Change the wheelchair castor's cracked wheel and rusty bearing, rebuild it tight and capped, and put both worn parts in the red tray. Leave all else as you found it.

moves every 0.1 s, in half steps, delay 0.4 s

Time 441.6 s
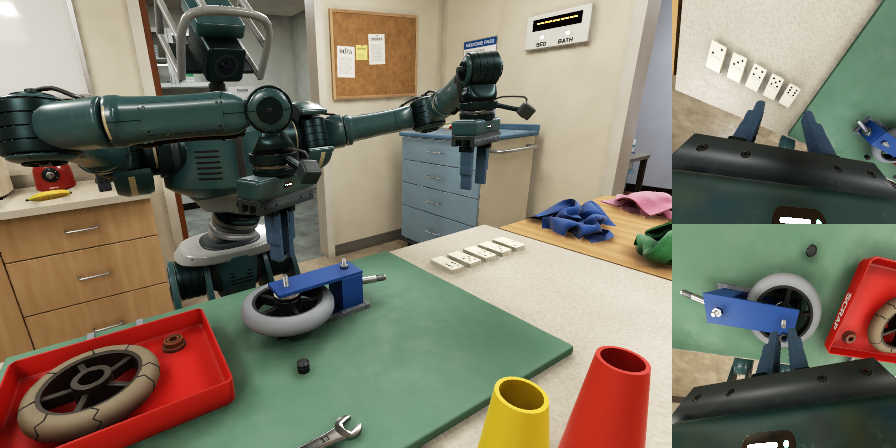C518 R476555386500600500440500420012e401504378 L567543438500600500429500430052e559510510

R500516500
R500514500
R500510500
R499506501
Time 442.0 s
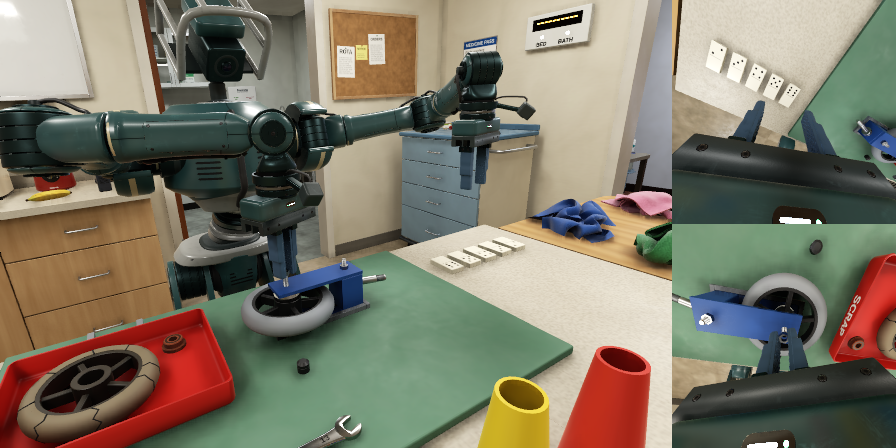C518 R476563386500600500440500420012e401508377 L567543438500600500429500430052e559510510

hold
hold
R501502501500548500500e499492501
R501502501500598500500
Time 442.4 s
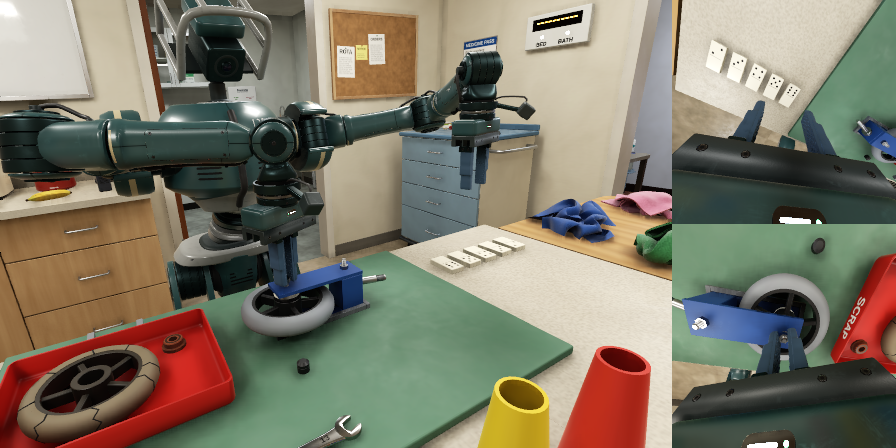C518 R476566386500600500440500420012e401509377 L567543438500600500429500430052e559510510

R500502503500620500500
R500502503500624500500
R500502503500624500500e500484503
R501502501500622500500
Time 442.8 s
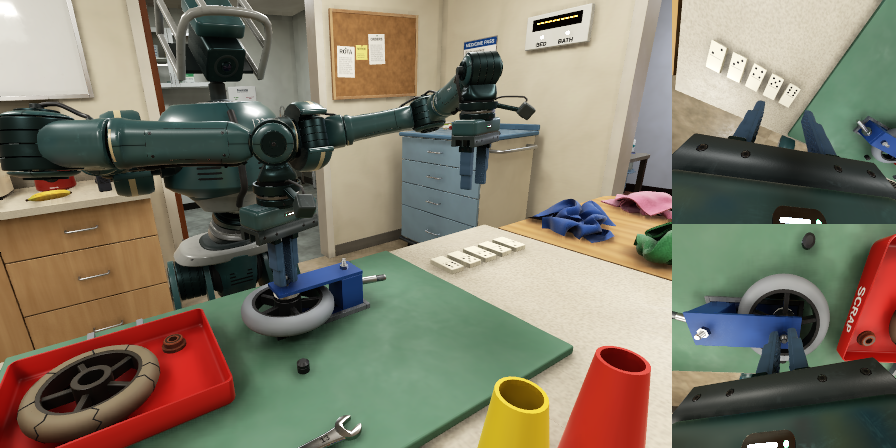C518 R476566386500600500417500445012e401507377 L567543438500600500429500430052e559510510

R501502501500622500500
R503502503500624500500
R503502503500624500500
R503502503500622500500e503480506
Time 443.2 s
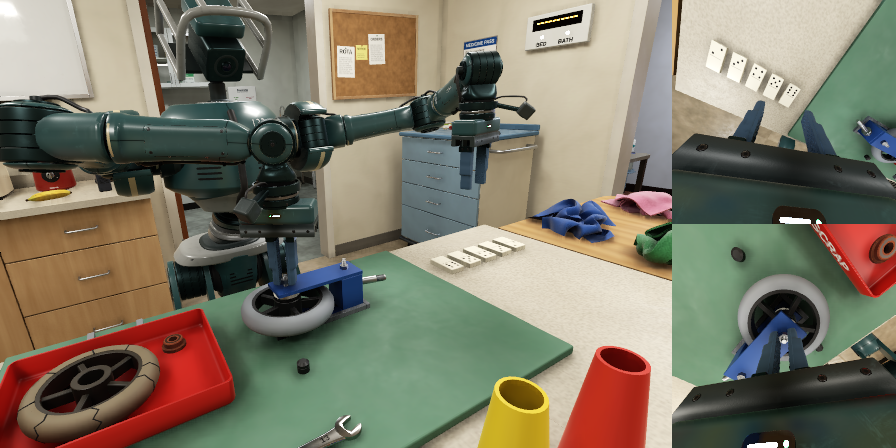C518 R476566386500600500405500530012e401505378 L567542437500600500429500430052e559510510

R503502503500622500500
R503502503499624501500
R503502503499622501500
R504502502500622500500
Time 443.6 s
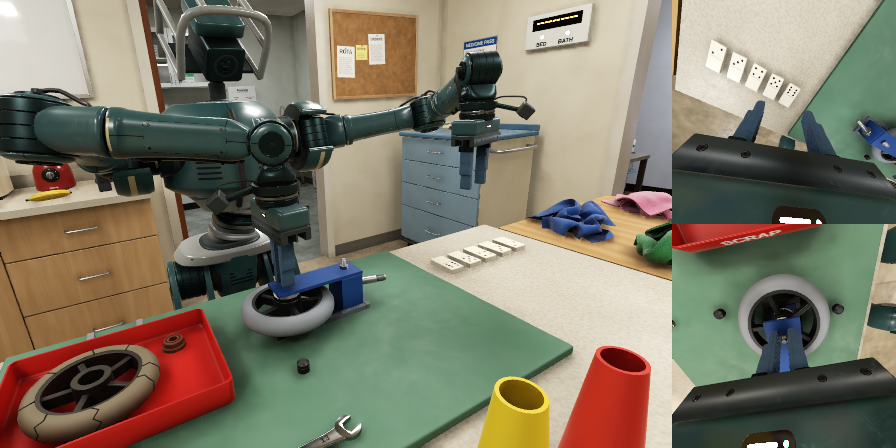C518 R476566386500600500464500593012e401502378 L567543438501600500429500430052e559510510

R503502500500624500500e504478507
R503502500500622500500
R503502500500622500500
R503502500500624500500
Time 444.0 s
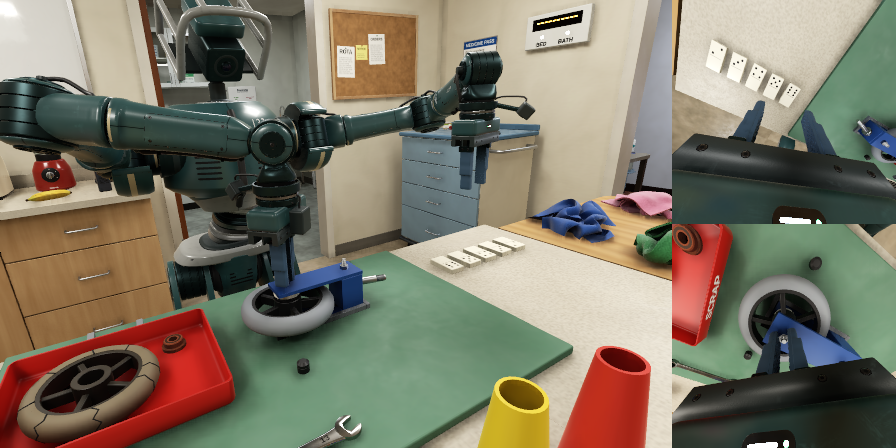C518 R476566386500600500551500586012e402499379 L567543438501600500429500430052e559510510

R501502501499622501500
R501500501499622501500e508472514
R501500501499622501500
R501500501500614500500
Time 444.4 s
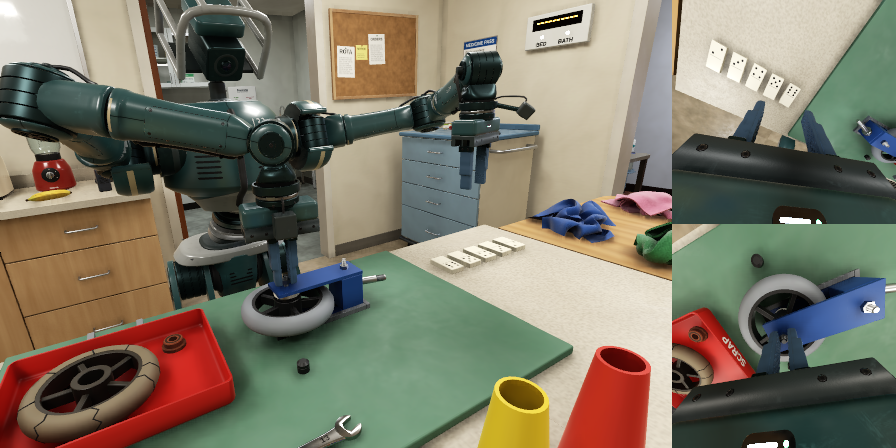C518 R476566386500600501599500514012e402494381 L567543438501600500429500430052e559510510

R501500501500574500500
hold
hold
hold
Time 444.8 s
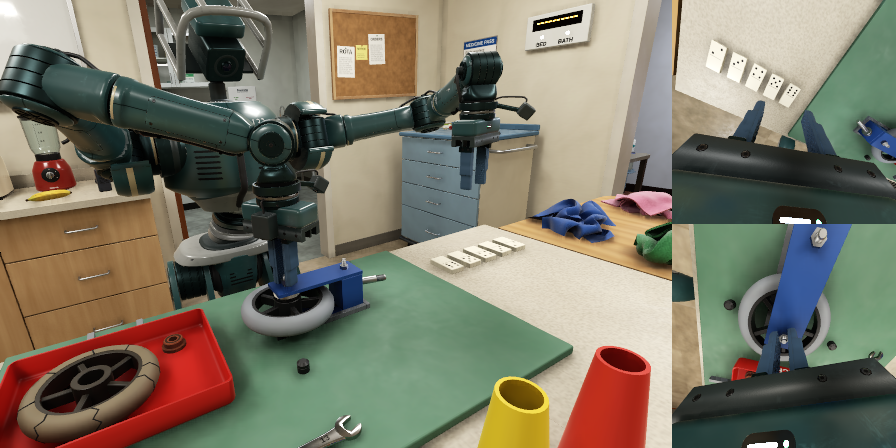C518 R476566386500600500574500433012e404489384 L567543438500600500429500430052e559510510

R500500503500500500510
R500500503500500500508
R500500500
hold
R500500497500472500500
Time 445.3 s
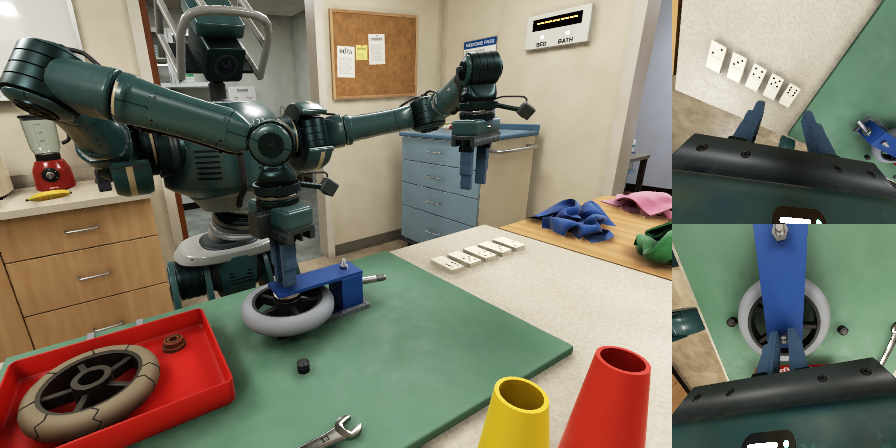C518 R476566386500600500565500424012e404488384 L567543437500600500429500430052e559510510

R500500500500426500500
R500500500501394499500
R499500499500384500500
R500500497500382500500
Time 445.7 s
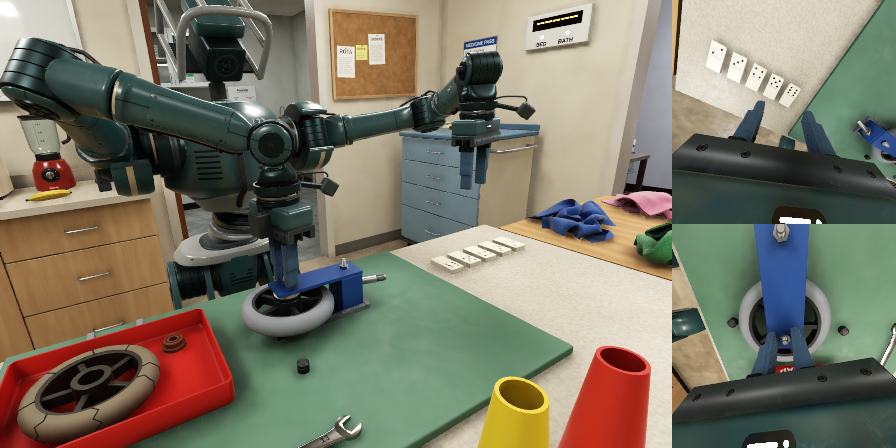C518 R476566386500600500566500425020e404489384 L567543438500600500429500430052e559510510

R500500500500380500500
R500500500501382499500e496516493
R500500500501380499500
R500500500500382500500
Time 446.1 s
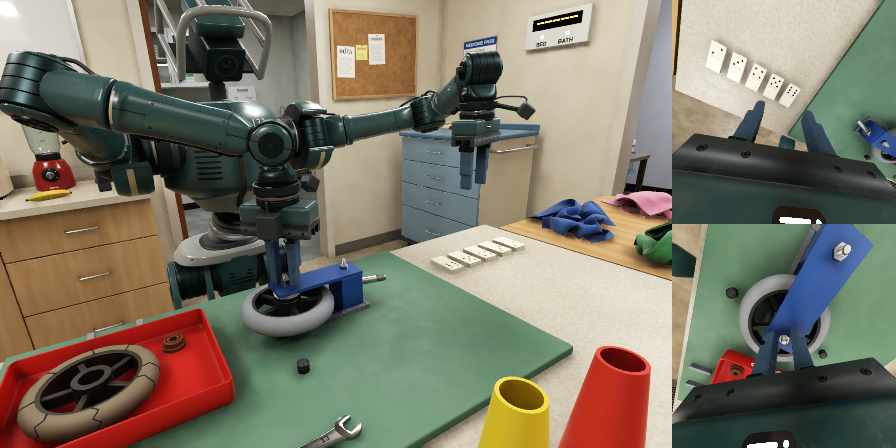C518 R476566386500600500600500491020e403494381 L567543437500600500429500430052e559510510

R500500500500380500500
R500500500500380500500
R500500500501382499500
R500500500501380499500
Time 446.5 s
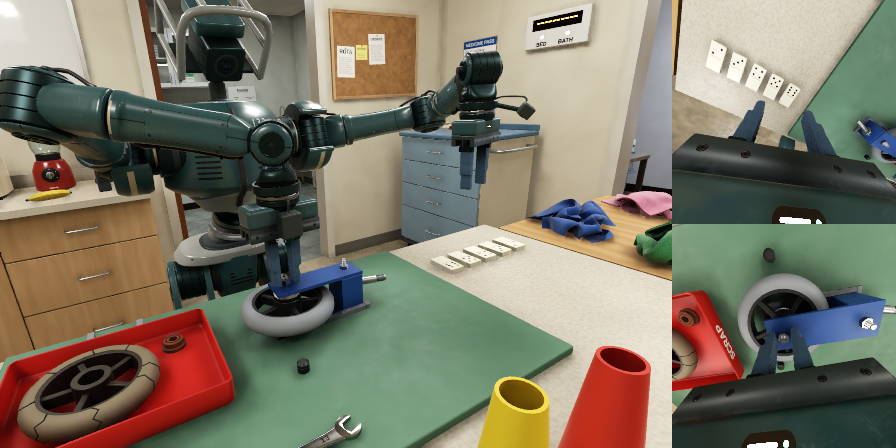C518 R476566386500600501571500571020e402498380 L567543438500600500429500430052e559510510

R500502500500380500500e497510497
R500500500500380500500
R501500501500380500500
R500500500501382499500
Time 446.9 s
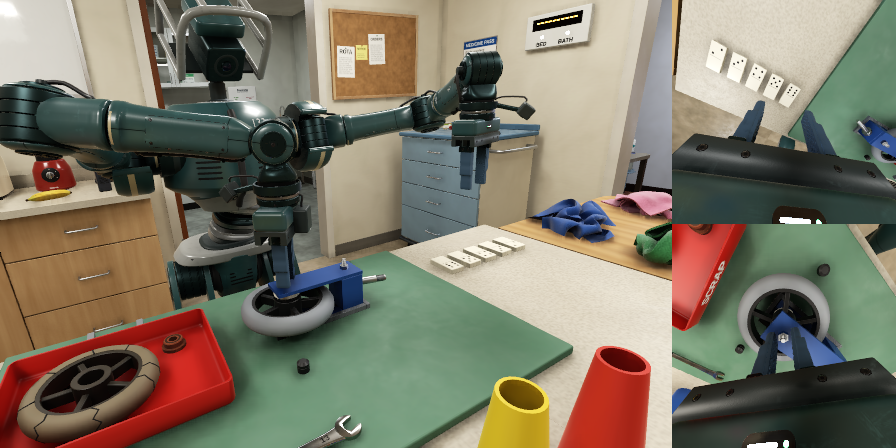C518 R476566386500600501492499600020e401502378 L567543438500600500429500430052e559510510

R500500500501382499500
R500500500500380500500
R500500500500380500500e499508499
R500500500500378500500
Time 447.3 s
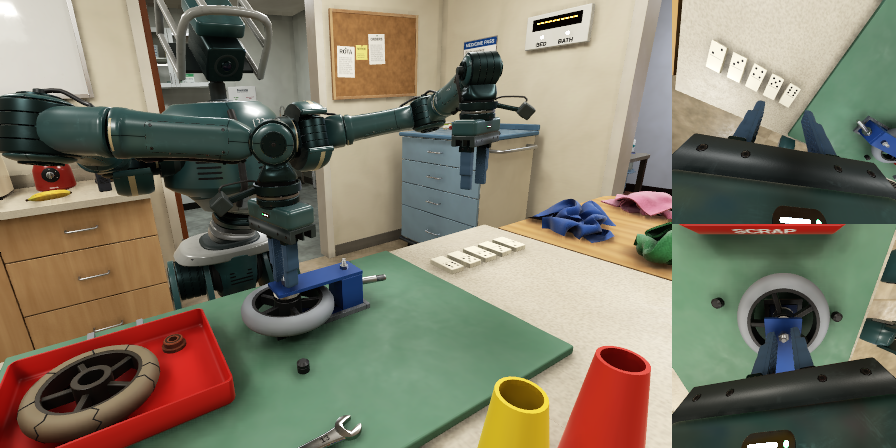C518 R476566386500600500418500558020e401505378 L567543438500600500429500430052e559510510

R499500499500380500500
R500500500500380500500
R501500499501382499500
R500502500500406500487
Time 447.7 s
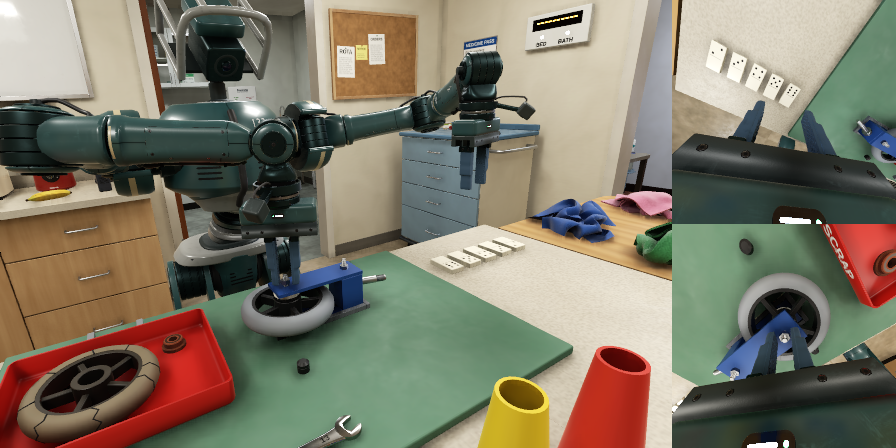C518 R476566386500600500403500474020e401507377 L567543438500600500429500430052e559510510

R500500500500452500500
hold
hold
R500500500500528500500e501490501
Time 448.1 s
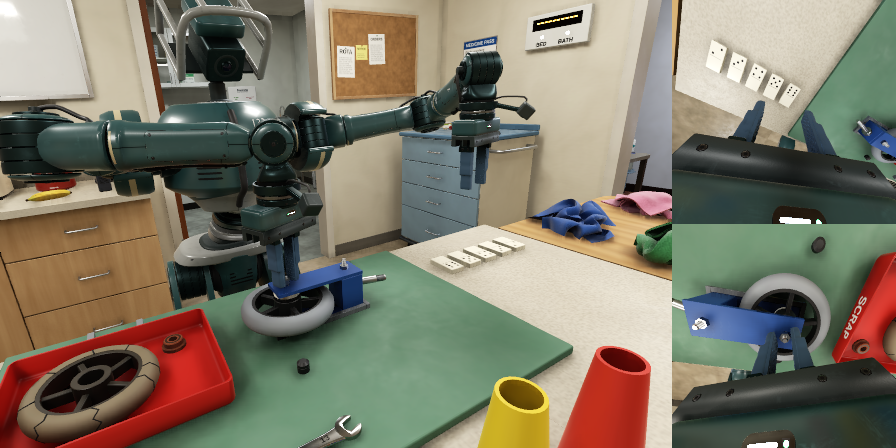C518 R476566386500600501456501410020e401510377 L567543438500600500429500430052e559510510

R500500500500574500500
R501500501500608500500
R501500501500620500500
R501500501500622500500e503486503
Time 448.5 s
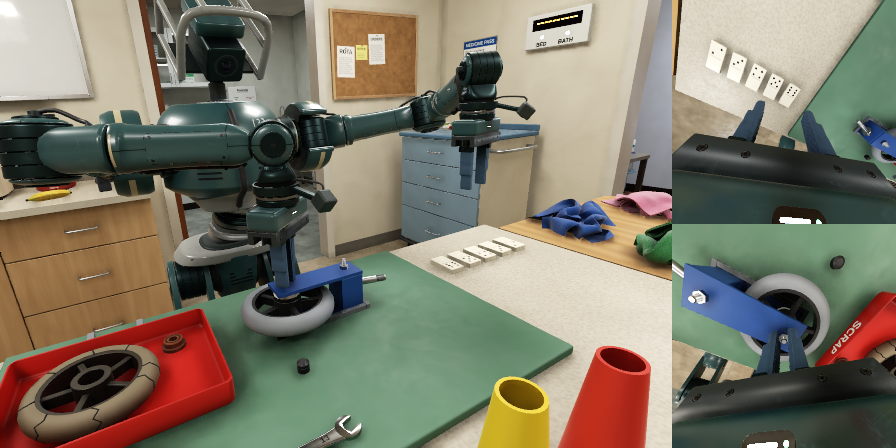C518 R476566386500600500465500406012e401509377 L567543437500600500429500430052e559510510

R501500501500622500500
R501500501500622500500
R501500501500622500500
R501500501500622500500e501482504
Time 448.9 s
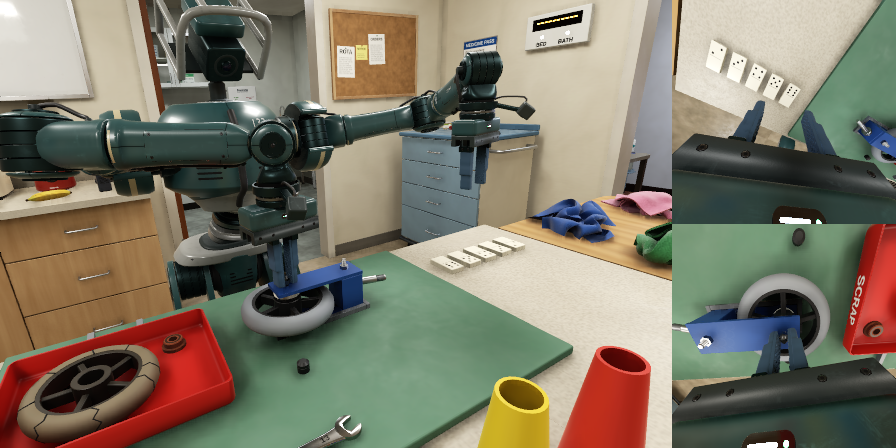C518 R476566386500600500410500457012e401507377 L567543437501600500429500430052e559510510

R501500501500620500500
R501500501500620500500
R501500501500620500500
R501500501500622500500
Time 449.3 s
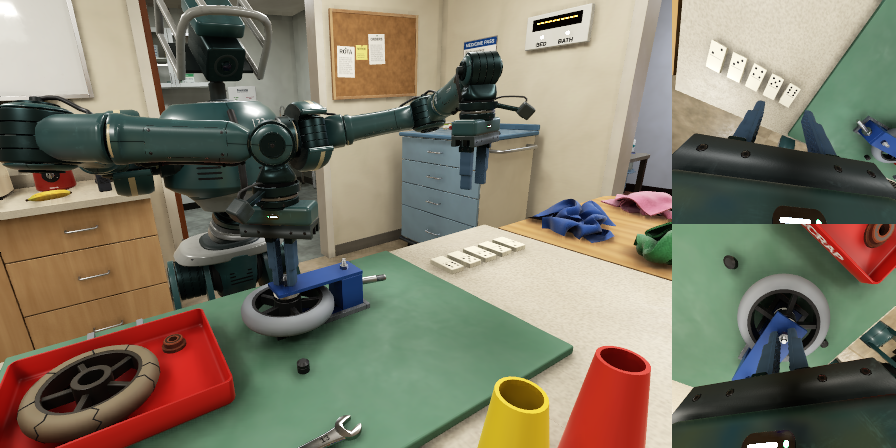C518 R476566386500600500410500543012e401504378 L567543437500600500429500430052e559510510

R501500501500622500500e503480506
R501500501500622500500
R501500501499622501500
R501500501499622501500
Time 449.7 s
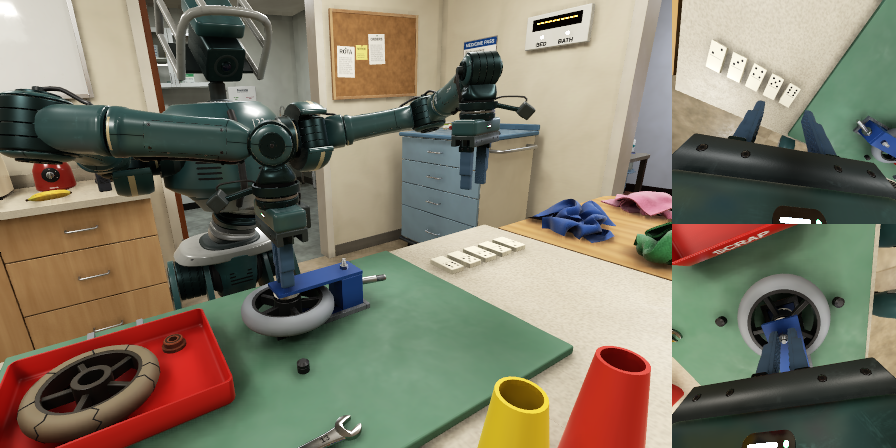C518 R476566386500600500476500597012e401502378 L567543438500600500429500430052e559510510

R501500501500622500500
R501500501500622500500e505478509
R501500501500622500500
R501500501500622500500
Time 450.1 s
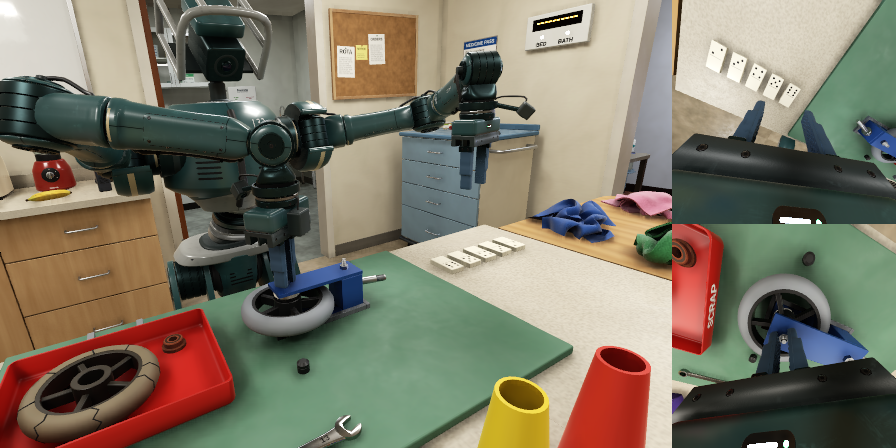C518 R476566386500600500561500580012e402498380 L567542437501600500429500430052e559510510

R501500501500622500500
R501500501501624501500e509474513
R501500501501622501500
R501500501500596500500
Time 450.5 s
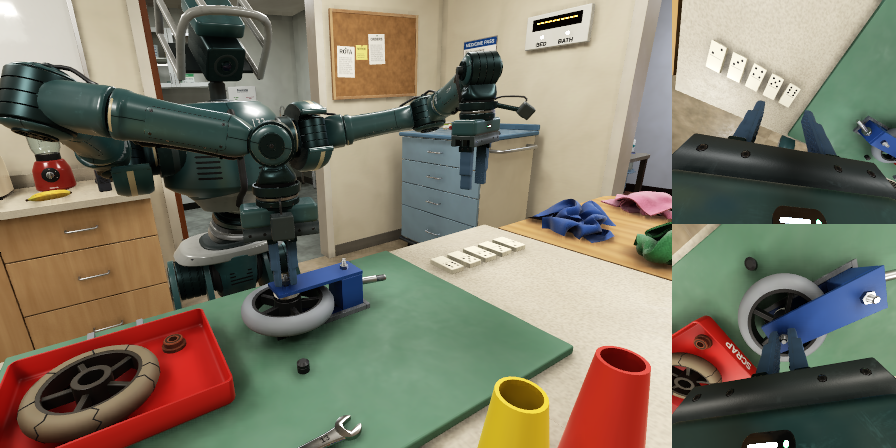C518 R476566386500600500600500503012e403493381 L567543438500600500429500430052e559510510

R501500501500548500500
hold
hold
R500500503500498500510
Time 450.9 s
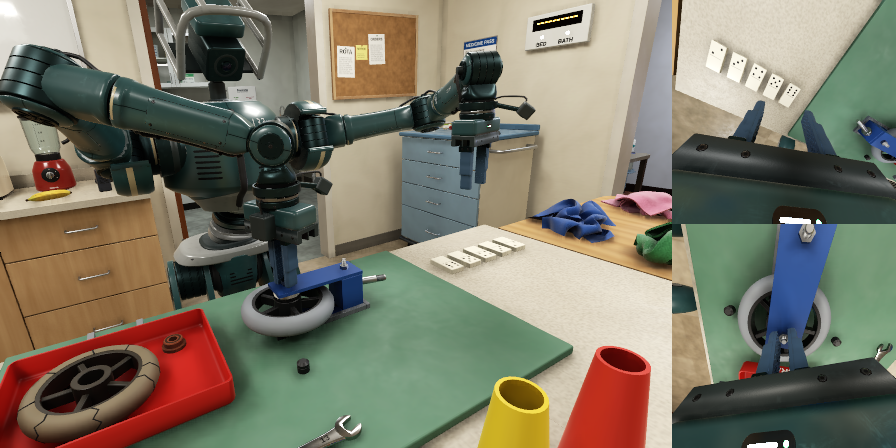C518 R476566386500600500566500425012e404488384 L567543438500600500429500430052e559510510

R500500503500498500508
R500500500
hold
R499500499500492500500
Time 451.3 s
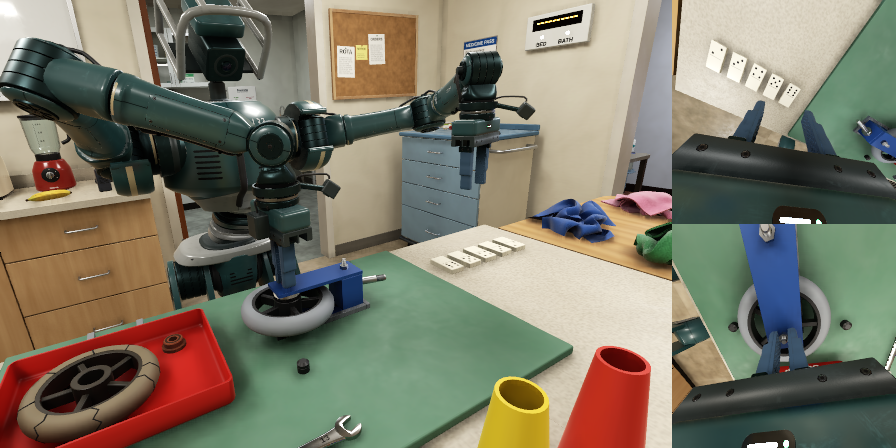C518 R476566386500600500557500418012e404488384 L567543437500600500429500430052e559510510

R500500500500452500500
R500500500500408500500
R500500500500386500500
R500500500500380500500
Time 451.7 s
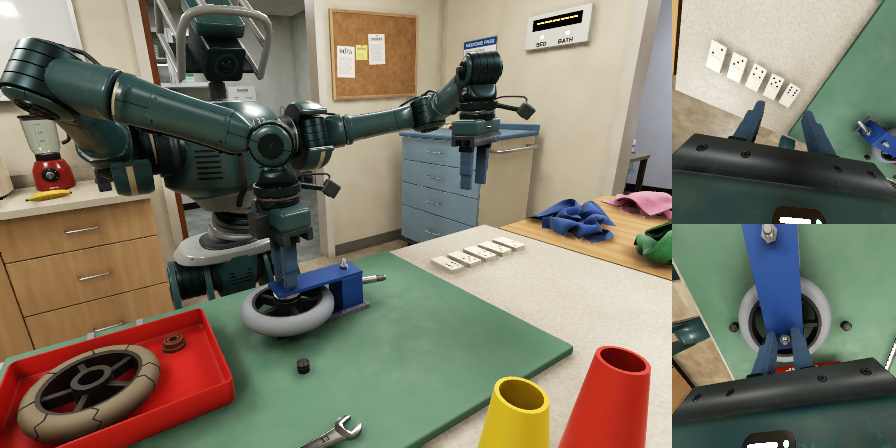C518 R476566386500600500558500418020e404488384 L567543438500600500429500430052e559510510

R500500500500380500500
R500500497501382499500
R499500499501380499500
R500500500500380500500e497516494
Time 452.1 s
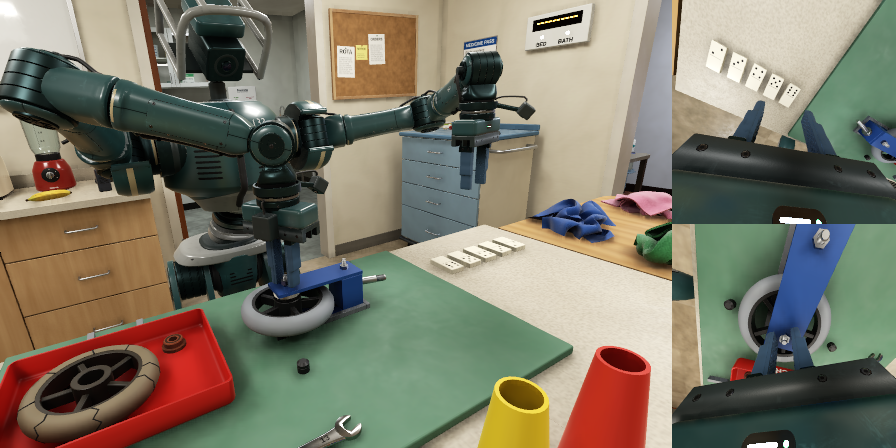C518 R476566386500600500596500471020e403493381 L567543438500600500429500430052e559510510

R501500501500380500500
R501500501501380499500
R499500499501380499500
R499500499499380499500e499514496
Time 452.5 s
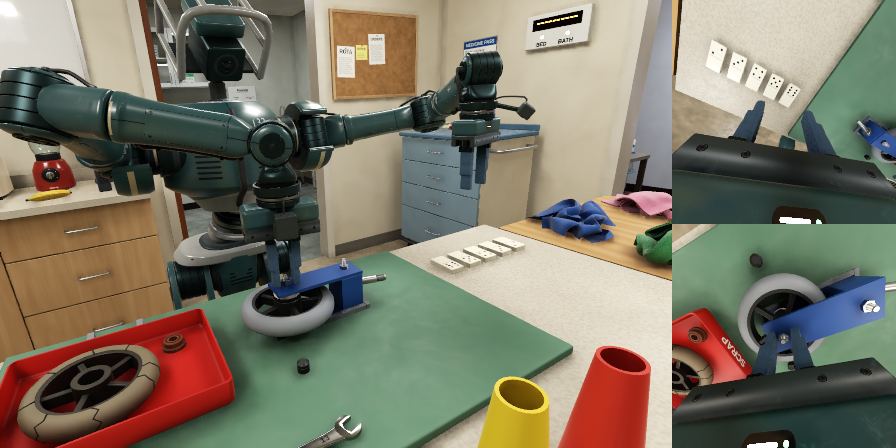C518 R476566386500600501584500554020e402498380 L567543437500600500429500430052e559510510

R500502500500382500500
R501500501500380500500
R500500500501380499500
R500500500501380499500e497510497
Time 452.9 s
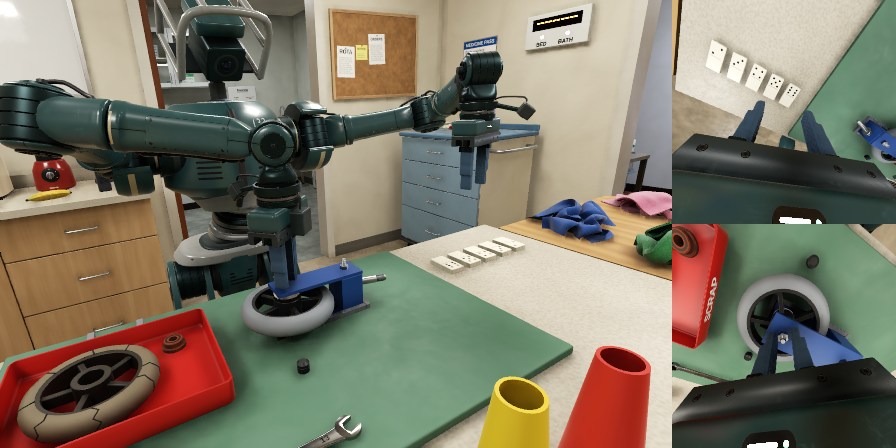C518 R476566386500600501512499599020e401501378 L567543438500600500429500430052e559510510

R500500500500380500500
R500500500500382500500
R500500500500382500500
R500500497500382500500
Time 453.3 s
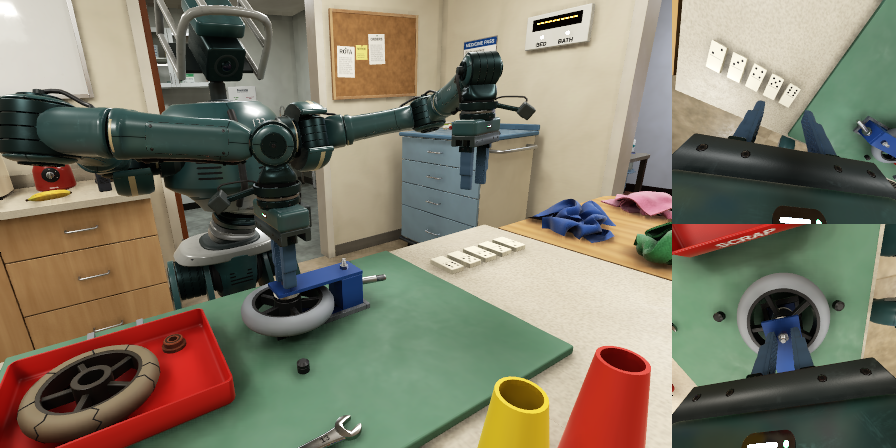C518 R476566386500600500432500573020e401504378 L567543438500600500429500430052e559510510

R500500500500380500500
R500500500500380500500e499506499
R500500500501380499500
R500500500500390500487
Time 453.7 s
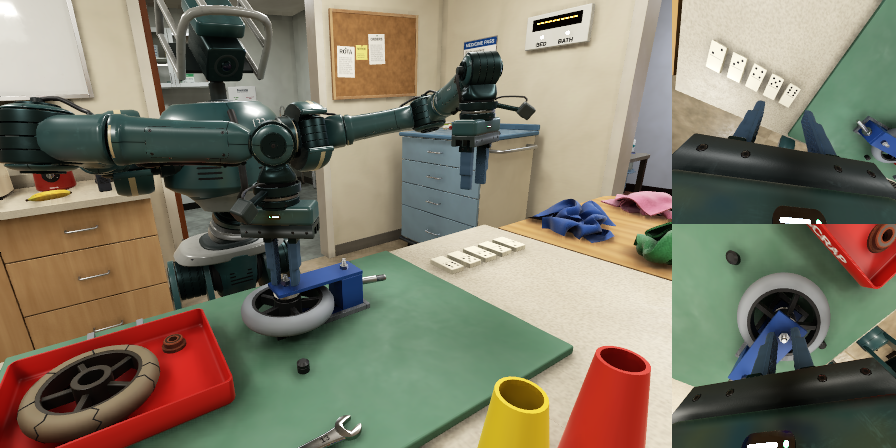C518 R476566386500600500401500484020e401507377 L567543438500600500429500430052e559510510

R500502500500430500500
R500500500500472500500
hold
R500500500500508500500
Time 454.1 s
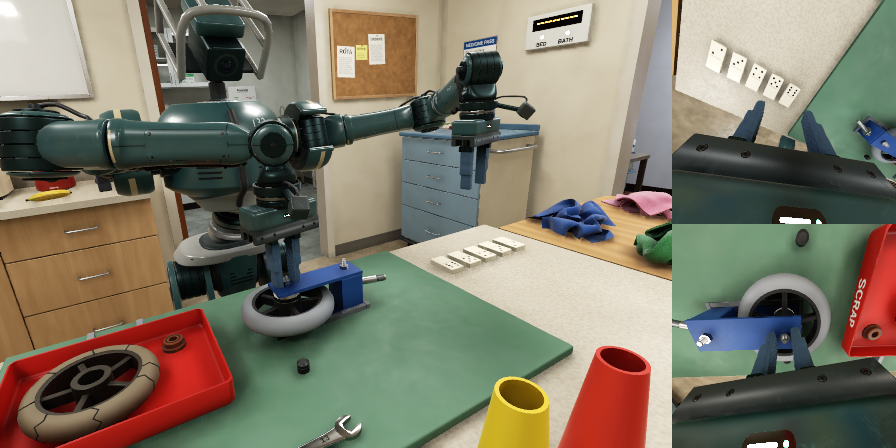C518 R476566386500600500439501421020e401509377 L567543438500600500429500430052e559510510

R501500501500550500500
R501500501500592500500
R501500501500614500500e503486503
R501500501500618500500
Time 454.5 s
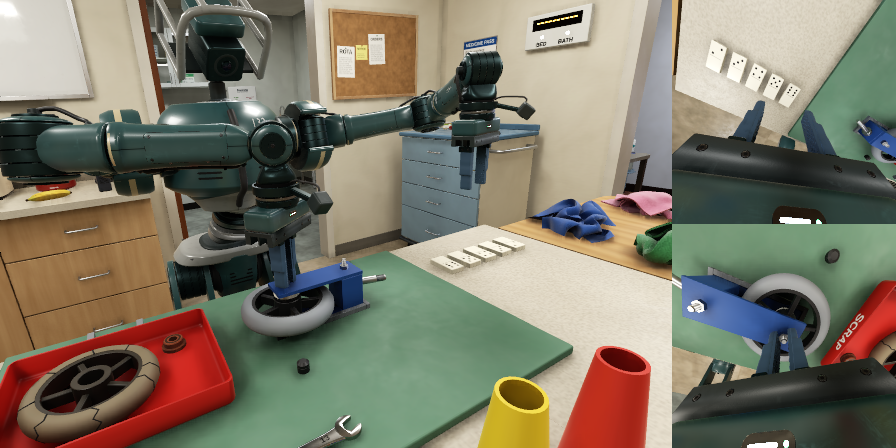C518 R476566386500600500457500410012e401509377 L567543438500600500429500430052e559510510

R501500501500620500500
R501500501500620500500
R501500501500620500500e503486503
R501500501500620500500
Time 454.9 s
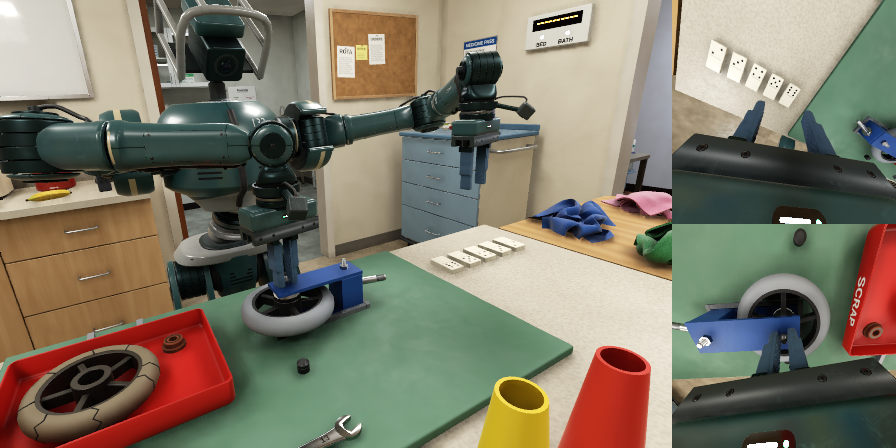C518 R476566386500600500411500455012e401507377 L567543438500600500429500430052e559510510

R501500501500618500500
R501500501500618500500
R501500501500620500500e501484504
R501500501500620500500
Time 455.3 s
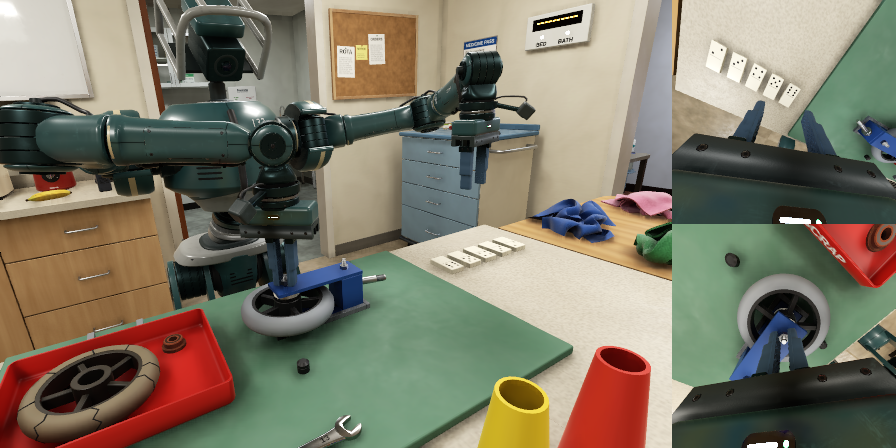C518 R476566386500600500408500540012e401505377 L567542437501600500429500430052e559510510

R501500501500620500500
R501500501500620500500e505482506
R501500501500620500500
R501500501500620500500
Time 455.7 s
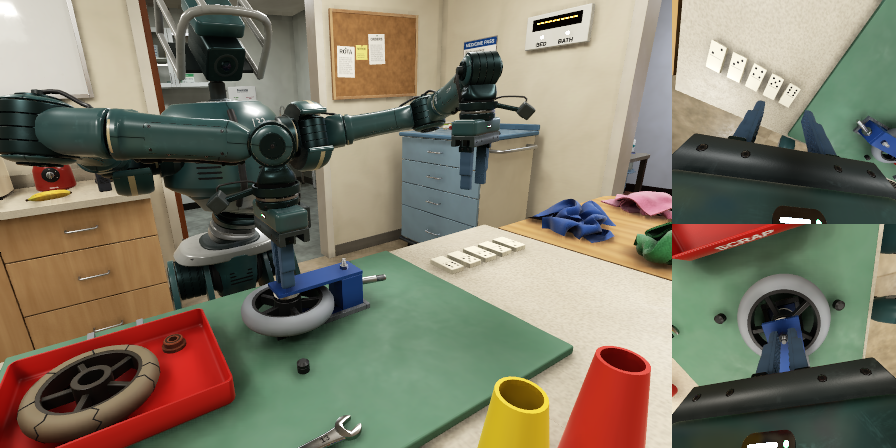C518 R476566386500600500471500596012e401502378 L567543438501600500429500430052e559510510

R501500501500618500500
R501500501500620500500e508478509
R501500501501618501500
R501500501501620501500
